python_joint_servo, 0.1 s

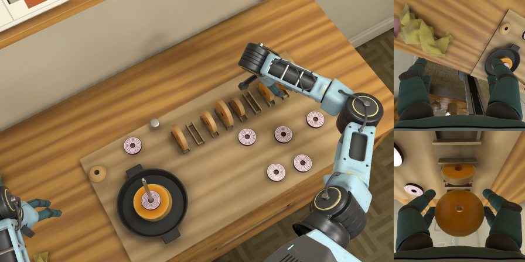R joints 43 73 -46 86 54 -100 28, 425 -571 106, -16 -42 -89, 93 -36 0, 83, tips 19 -50 131, 19 49 131, -19 53 130, -19 -53 130. L joints 108 25 -98 54 -77 99 -61, 596 202 293, 0 0 -100, 0 -100 0, 112, tips 19 66 131, 19 -66 131, -19 -66 131, -19 66 131. Torso joints 733. Base. Camera 145 127 1408, 25 -29 -92, -78 -62 -2
right.servo_j([0.754, 1.272, -0.801, 1.497, 0.941, -1.754, 0.483])
right.gripper.move(0.083)
right.move_thumb(0.019, -0.050, 0.131)
right.move_index(0.019, 0.049, 0.131)
right.move_middle(-0.019, 0.053, 0.130)
right.move_ring(-0.019, -0.053, 0.130)
left.servo_j([1.887, 0.431, -1.711, 0.940, -1.335, 1.735, -1.061])
left.gripper.move(0.112)
left.move_thumb(0.019, 0.066, 0.131)
left.move_index(0.019, -0.066, 0.131)
left.move_middle(-0.019, -0.066, 0.131)
left.move_ring(-0.019, 0.066, 0.131)
torso.move(0.733)
base.move(0.000, 0.000, 0.000)

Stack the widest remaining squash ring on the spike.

right.servo_j([0.851, 1.252, -0.736, 1.537, 1.022, -1.882, 0.479])
right.move_index(0.019, 0.050, 0.131)
right.move_middle(-0.019, 0.045, 0.131)
right.move_ring(-0.019, -0.046, 0.131)
